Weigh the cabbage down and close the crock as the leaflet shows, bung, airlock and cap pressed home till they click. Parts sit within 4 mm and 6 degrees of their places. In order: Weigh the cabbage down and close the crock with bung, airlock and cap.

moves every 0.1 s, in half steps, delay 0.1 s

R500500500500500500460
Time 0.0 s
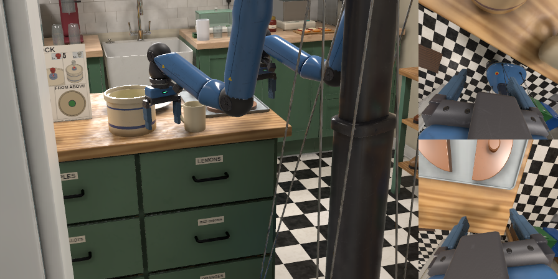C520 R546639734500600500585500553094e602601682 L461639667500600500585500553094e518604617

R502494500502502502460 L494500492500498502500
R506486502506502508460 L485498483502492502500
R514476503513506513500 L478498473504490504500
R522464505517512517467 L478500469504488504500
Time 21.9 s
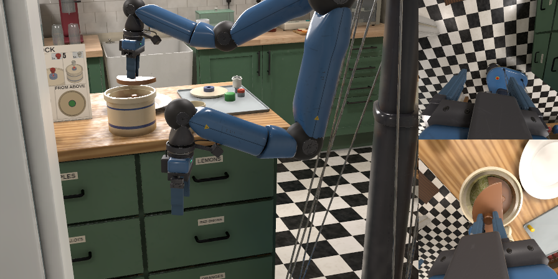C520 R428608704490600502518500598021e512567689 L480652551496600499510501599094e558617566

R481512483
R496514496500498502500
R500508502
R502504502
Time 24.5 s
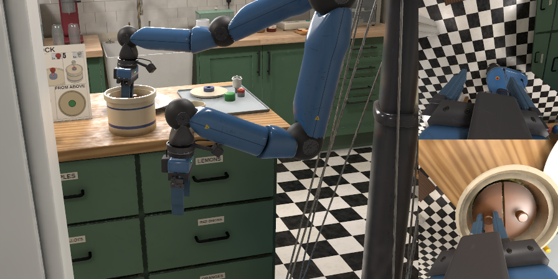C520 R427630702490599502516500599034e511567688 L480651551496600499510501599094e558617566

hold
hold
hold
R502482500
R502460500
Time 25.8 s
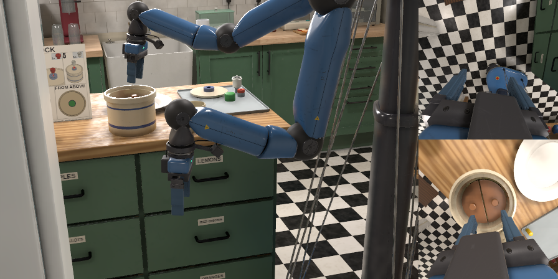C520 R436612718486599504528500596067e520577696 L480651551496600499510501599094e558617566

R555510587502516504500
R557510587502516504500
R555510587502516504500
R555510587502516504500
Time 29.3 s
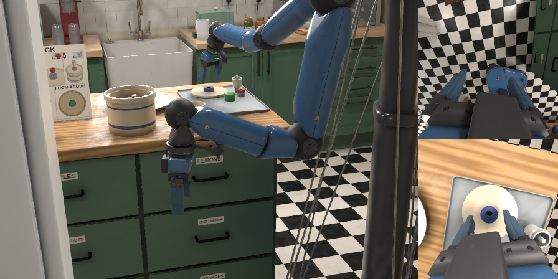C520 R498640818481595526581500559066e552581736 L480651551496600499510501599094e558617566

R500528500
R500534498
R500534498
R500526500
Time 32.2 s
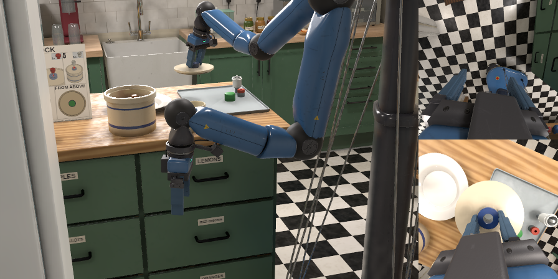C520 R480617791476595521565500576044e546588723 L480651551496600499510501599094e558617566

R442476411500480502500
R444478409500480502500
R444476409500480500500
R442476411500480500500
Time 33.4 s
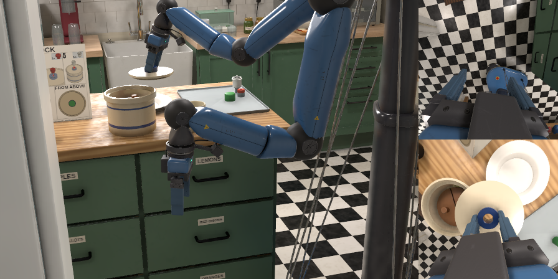C520 R441607730469595507523500597044e528586700 L480651551496600499510501599094e558617566

R445488413500480500500
R449490419500482502500
R455496427500486502500
R471504452500492502500
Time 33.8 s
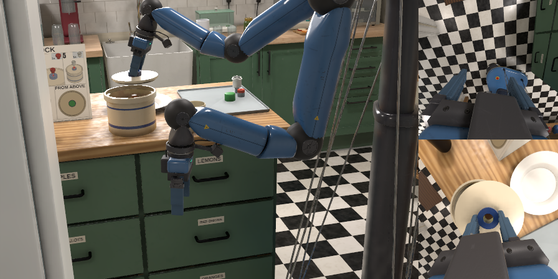C520 R430607713468595504511500599044e521581693 L480652551496600499510501599094e558617566

R486510475500496500500
R498510492
R502506500
hold
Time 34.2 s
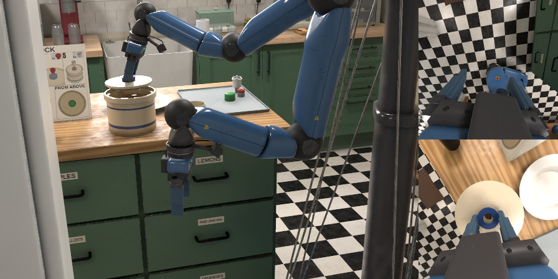C520 R429610711468595503510500599044e521581691 L480651551496600499510501599094e558617566

R502494500500500502500
R502494498
hold
hold
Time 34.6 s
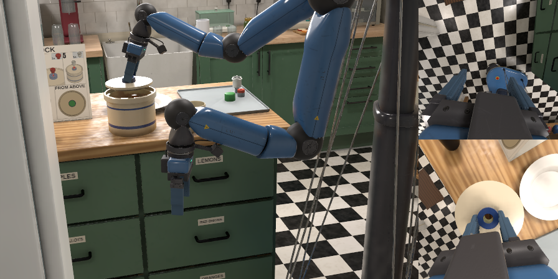C520 R429610711468595503510500599044e521581691 L480652551496600499510501599094e558617566

hold
R504492500
R506492500
hold
hold
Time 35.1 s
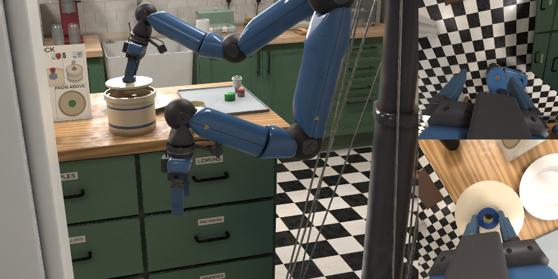C520 R429610711468595503510500599044e521581691 L480651551496600499510501599094e558617566

hold
R502510498
R502526498
R502534498
R502530498
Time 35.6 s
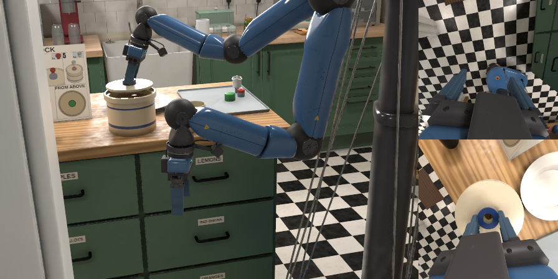C520 R429616711468595503510500599044e523583691 L480651551496600499510501599094e558617566

R502522498
R502512500500498502500
R504504500
hold
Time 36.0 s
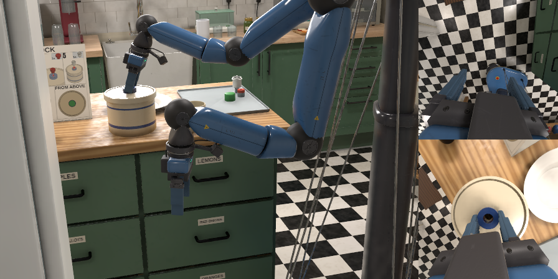C520 R429620711467594503509500600044e524584691 L480651551496600499510501599094e558617566

hold
hold
R500500500500500500514
hold
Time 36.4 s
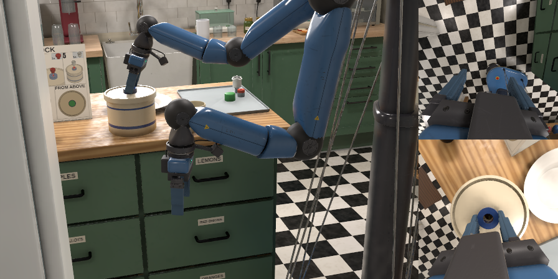C520 R429620711468595503509500600044e524584691 L480651551496600499510501599094e558617566

hold
hold
hold
hold
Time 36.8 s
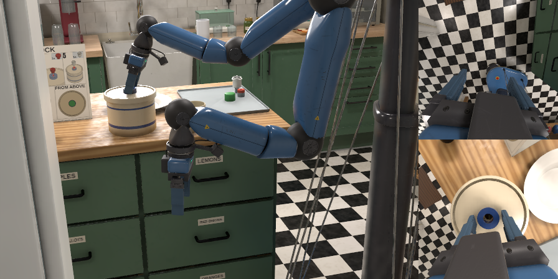C520 R429620711467594503509500600058e523584691 L480651551496600499510501599094e558617566

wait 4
R500502498
hold
R500500500
hold
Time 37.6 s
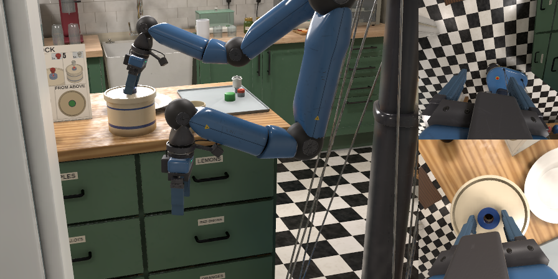C520 R429621711467595503509500600058e524584691 L480651551496600499510501599094e558617566

hold
R500480500500502500500
R502460502500502500490
R515452513500506498500
R532456528500510496500
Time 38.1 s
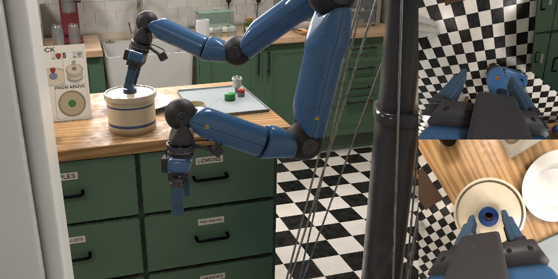C520 R430614712468595504512500599058e523583691 L480651551496600499510501599094e558617566

R553474547498512496500
R570498564498514494500
R579512571498518494500
R581514573500518494500
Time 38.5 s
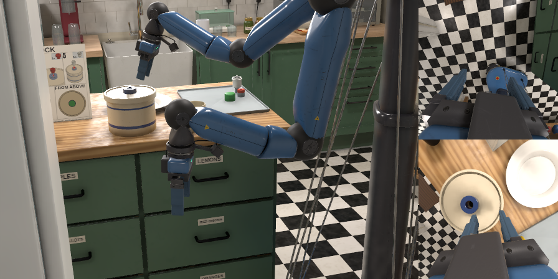C520 R444612725472596506523501597048e529588697 L480651551496600499510501599094e558617566

R581514573500518494500
R581514573498518494500
R581512571498518494500
R581512571500518494500
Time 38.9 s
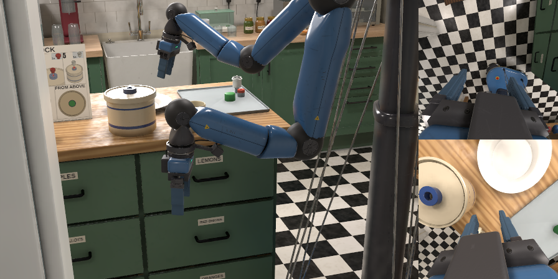C520 R462615741476597508536501593048e538594703 L480651551496600499510501599094e558617566

R581512573500518494500
R581512573500518496500
R581510573500518498500
R581512573500518498500
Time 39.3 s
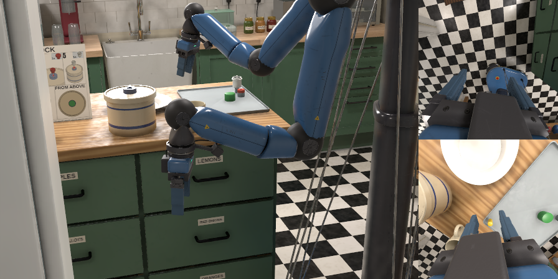C520 R482617760481597511550500587048e547598708 L480651551496600499510501599094e558617566

R581512571498516496500
R581512571498518494500
R581510573498518494500
R581510571498518494500
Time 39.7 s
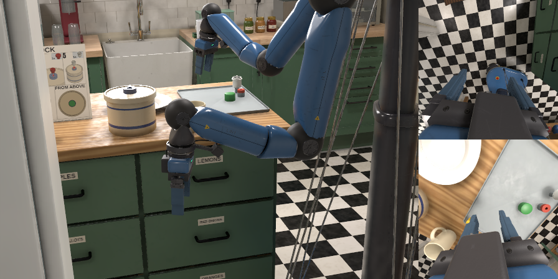C520 R497620774485598511560500580048e554599715 L480651551496600499510501599094e558617566

R579510571498518496500
R579510573498518496500
R581510573496518494500
R581514571494518492500
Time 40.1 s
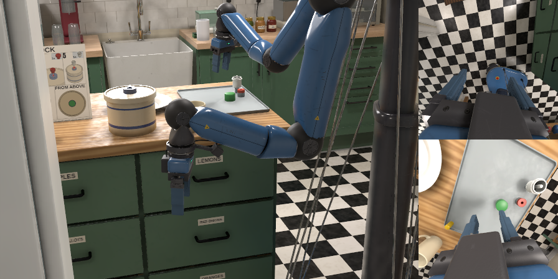C520 R515622790490599510570500571048e560597723 L480651551496600499510501599094e558617566

R578522569492518493500
R572536566492516495500
R555556551494514494500
R538568532498514496500
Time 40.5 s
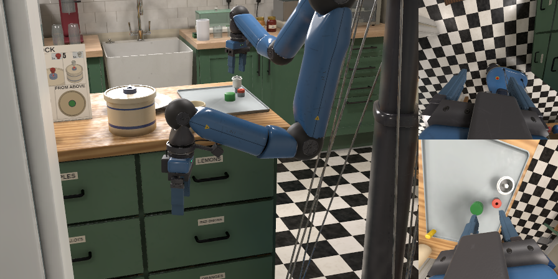C520 R530631804495600504578501562048e565592731 L480651551496600499510501599094e558617566

R519560515500508498500
R504542504
R500522500
R500508498500502500500
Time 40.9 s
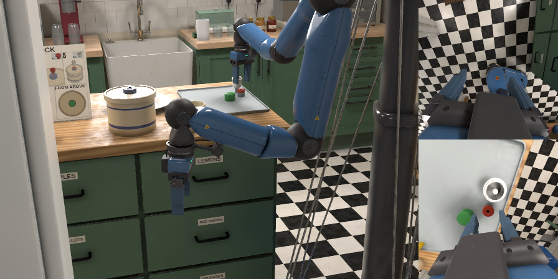C520 R532641806497600504581500559048e566593731 L480651551496600499510501599094e558617566

hold
R500498500
hold
hold
R498512500
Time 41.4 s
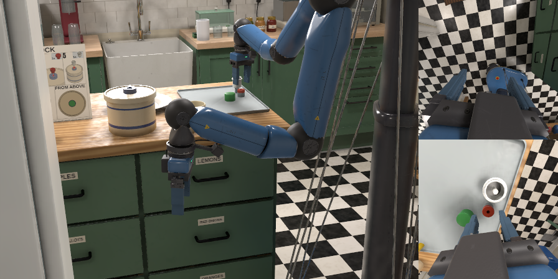C520 R532641806496600504581500558048e566593731 L480651551496600499510501599094e558617566

R498526502
R500532502
R500528500
R500522500
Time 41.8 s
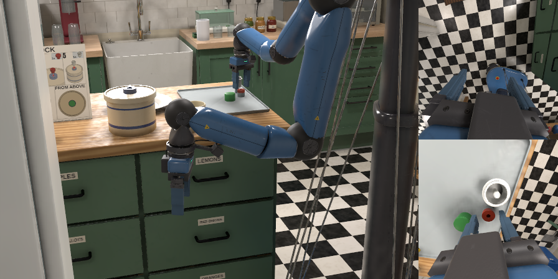C520 R532648806497600504581501558048e566593731 L480651551496600499510501599094e558617566

R500514500502498500460
R500508500502498500460
R500504498500500500460
R500500500
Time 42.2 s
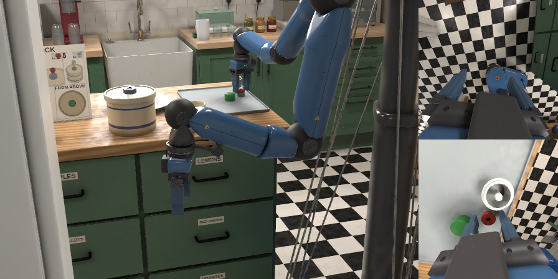C520 R532649806497600504581500559033e567593731 L480651551496600499510501599094e558617566

R500498500500500500460
hold
hold
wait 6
R500488500
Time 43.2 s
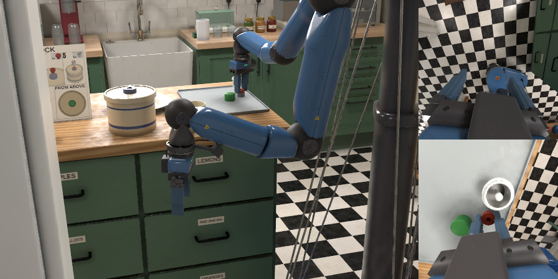C520 R532649806497600504581500559029e566593731 L480651551496600499510501599094e558617566

R500472500
R500450500
R500430498502500502500
R493414490506498504500
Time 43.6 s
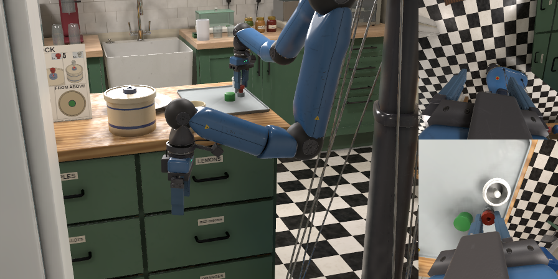C520 R532641806496600505581500559029e566593731 L480651551496600499510501599094e558617566

R483408479510494503500
R464418462514488505500
R446438445514484507500
R432464434510482507500
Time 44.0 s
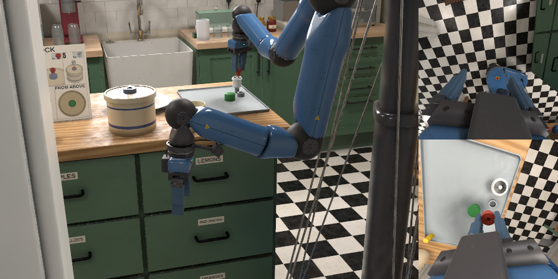C520 R524621798491598515576497565029e564597725 L480651551496600499510501599094e558617566

R423482429508482505500
R421488429508482505500
R423488429506482506500
R423486429502482504500
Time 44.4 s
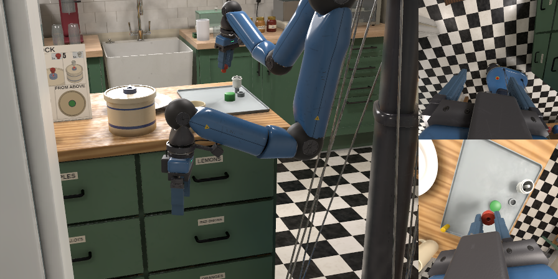C520 R508618783484597520567496575029e560601716 L480651551496600499510501599094e558617566

R423486429500480504500
R421486429500480504500
R423488429500482502500
R424486431500482500500
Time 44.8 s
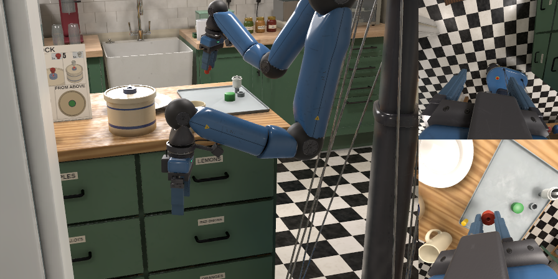C520 R493615768480596518556496582029e553600710 L480651551496600499510501599094e558617566

R424486431498482500500
R421486429498482502500
R421486429498482502500
R424486431498482500500
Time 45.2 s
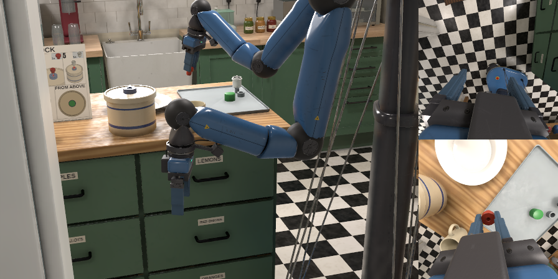C520 R474612751477596514543497590029e544597705 L480651551496600499510501599094e558617566

R424484431498482498500
R424484431498482496500
R422484431496482494500
R422482433493482488500
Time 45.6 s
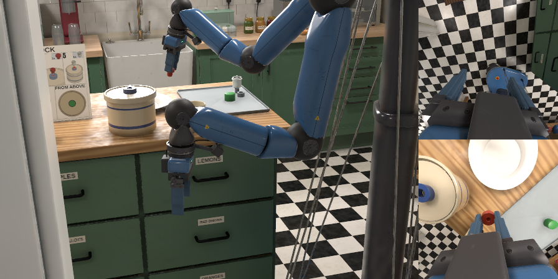C520 R459609737479597510532497595029e533590701 L480651551496600499510501599094e558617566

R422480435493482482500
R422478435493482480500
R424478435493482482500
R428480436495484490500
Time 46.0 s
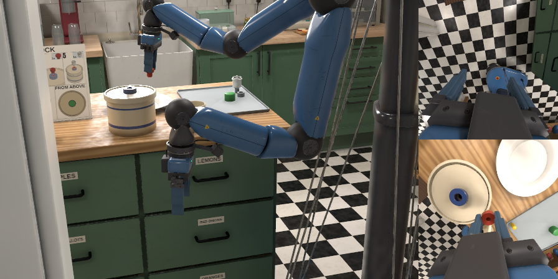C520 R439605720493600502517499599029e516571697 L480651551496600499510501599094e558617566

R438486444498488496500
R458500463500492500500
R477510479
R492514493500498502500
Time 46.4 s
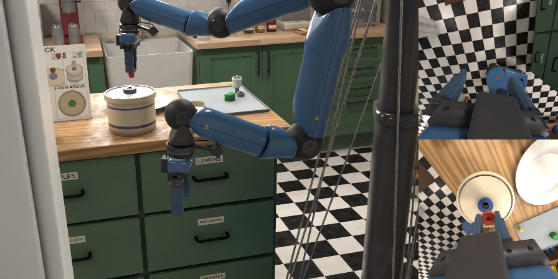C520 R430604711495600501510500599029e509559693 L480652551496600499510501599094e558617566

R498512500
hold
hold
hold
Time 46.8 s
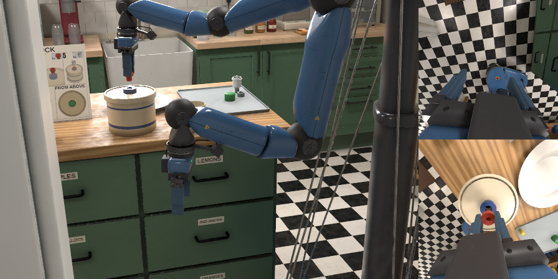C520 R429606711495600501510500600029e509560693 L480651551496600499510501599094e558617566

hold
R502516500
R502534500
R500540500
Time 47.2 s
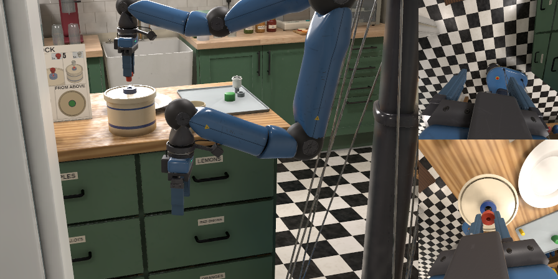C520 R429610711495600501510500600029e510561693 L480651551496600499510501599094e558617566

R498532500
R500524500
R502520500500500500500
hold
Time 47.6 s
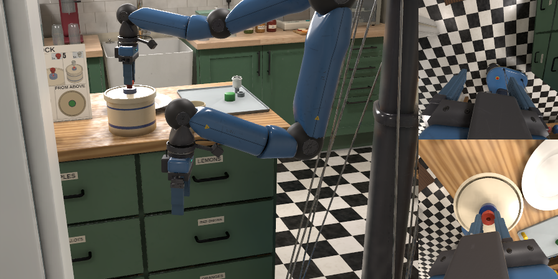C520 R429614711494600501510500600029e510561693 L480651551496600499510501599094e558616566

hold
hold
hold
R502518500
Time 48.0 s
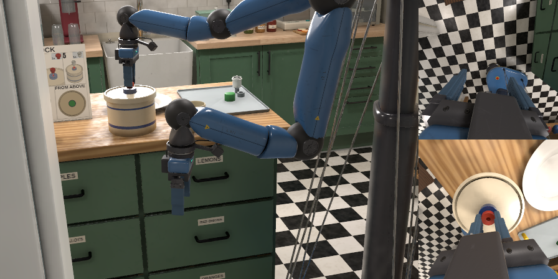C520 R429615711494600500510500600029e510562693 L480651551496600499510501599094e558617566

R502528500
R502534502
R500536502
R500536502
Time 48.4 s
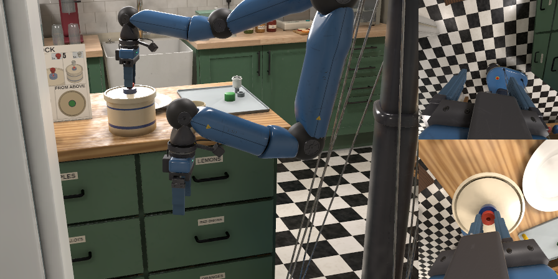C520 R429617711493600501510500600029e510561693 L481651550496600499510501599094e558616566

hold
hold
R502516500
R502506500
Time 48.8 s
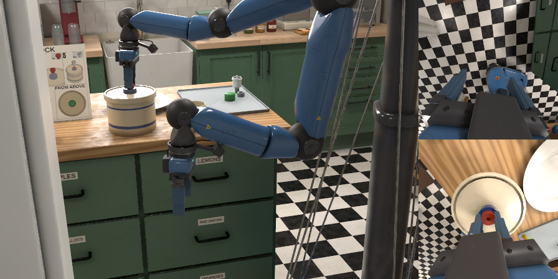C520 R429617711493600501510500600029e510562693 L481651550496600499510501599094e558617566

R502498500
R502492500
hold
hold
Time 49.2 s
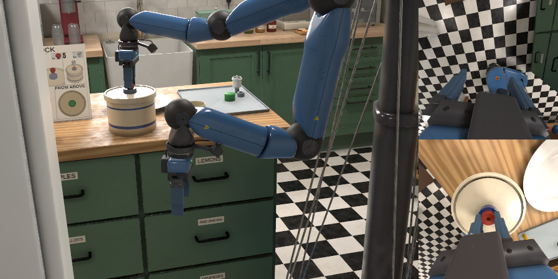C520 R429617711495600500510500600029e510563693 L480651551496600499510501599094e558617566

R502494500
R500498500500500500514
R500500500
R502500500
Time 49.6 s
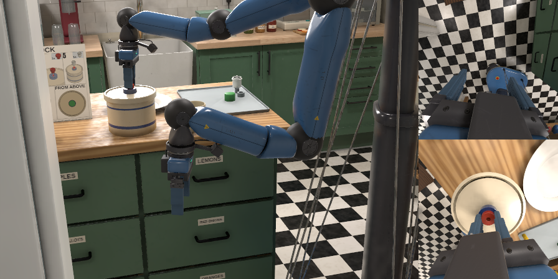C520 R429617711495600500509500600030e510562693 L480651551496600499510501599094e558617566

hold
hold
hold
hold
hold
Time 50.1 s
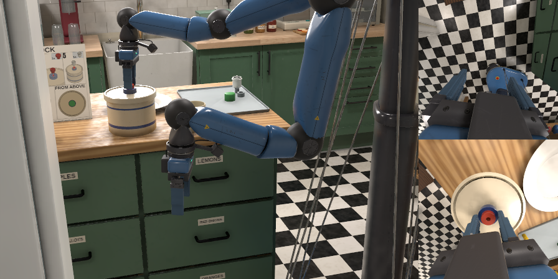C520 R429617711495600500510500600043e510562693 L480651551496600499510501599094e558617566

R502482500500502500500
R504462502500504500517
R515456515500506500500
R532464534500510500500
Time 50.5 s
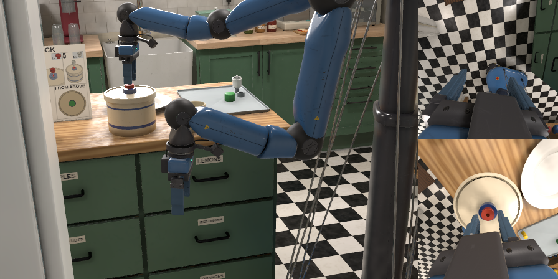C520 R430610712495600501512500599043e511563693 L480651551496600499510501599094e558617566

R552488555500516500500
R564510570500520498500
R571522578500522498500
R573522580500522502500
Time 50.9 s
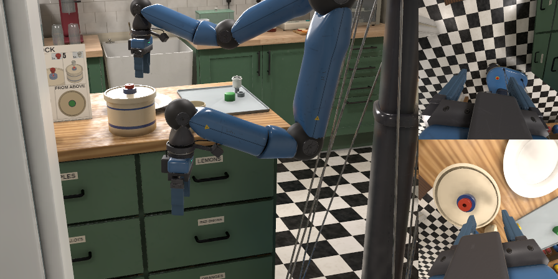C520 R443611727495600501526500596060e519574700 L480651551496600499510501599094e558617566

R573520578502522504500
R575516578502524506500
R575512578502522506500
R573512580504522506500
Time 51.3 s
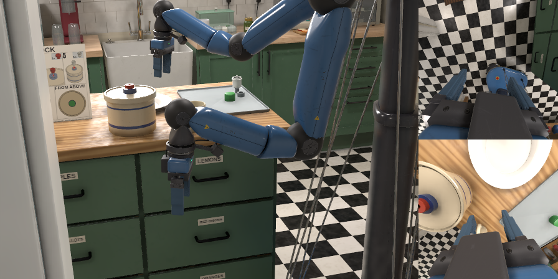C520 R461615746490599504544500590060e531585707 L480651551496600499510501599094e558617566

R573510580504522504500
R575510579502522502500
R575510579500522500500
R573508580500522498500
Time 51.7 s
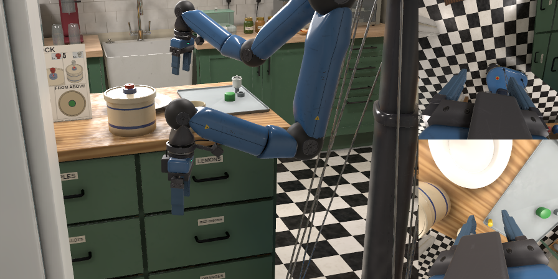C520 R478617764490599507559500581060e540590714 L480651551496600499510501599094e558617566

R573508578500522498500
R575510579498522498500
R575510579498522496500
R573508580496522496500
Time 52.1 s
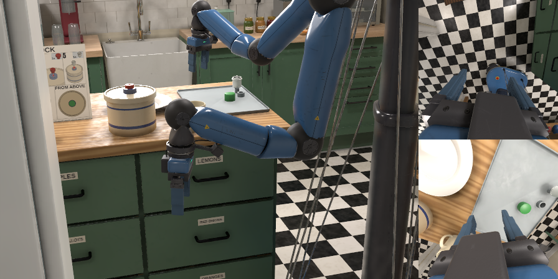C520 R494619782493600507572500570060e547590722 L480651551496600499510501599094e558617566

R573508580494522494500
R573506580494522494500
R573506578496522496500
R573508578498522496500
